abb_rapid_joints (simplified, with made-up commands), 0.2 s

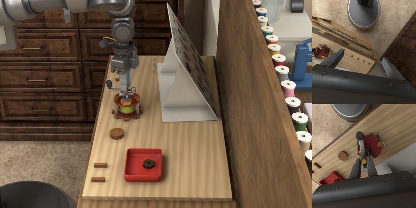R joints 108 30 -128 116 -58 2 -154, 466 -240 1006, 0 0 -100, 57 82 0, 18. L joints 113 8 -87 142 -76 18 -134, 308 77 1149, 0 0 -100, 0 100 0, 110. Torso joints 843. Base. Camera 243 -1721 1912, 18 82 -55, 98 -22 -1
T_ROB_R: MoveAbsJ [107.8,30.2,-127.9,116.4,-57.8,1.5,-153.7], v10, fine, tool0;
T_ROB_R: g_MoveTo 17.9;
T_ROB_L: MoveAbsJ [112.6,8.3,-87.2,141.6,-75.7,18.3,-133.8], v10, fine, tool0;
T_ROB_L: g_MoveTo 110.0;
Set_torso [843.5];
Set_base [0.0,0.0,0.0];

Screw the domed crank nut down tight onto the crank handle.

T_ROB_R: MoveAbsJ [106.6,30.8,-125.8,116.2,-59.7,1.2,-128.9], v50, fine, tool0;
T_ROB_R: g_MoveTo 9.7;
T_ROB_L: MoveAbsJ [112.6,8.4,-87.2,141.7,-75.7,18.3,-133.8], v10, fine, tool0;
Set_base [0.1,0.0,0.0];
